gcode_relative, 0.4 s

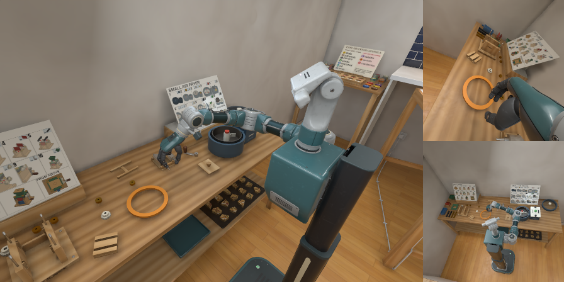R 503 215 195, 0 0 -100, 34 94 0, 30, tips 15 25 124, 24 69 125, 7 70 125, -10 40 66, -21 39 60. Base. Camera -127 641 815, 57 -61 -55, -71 -71 5

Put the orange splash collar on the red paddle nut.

G91 G1 X8.2 Y30.2 Z-73.8 A0.0 B0.0 C0.0 S32.7
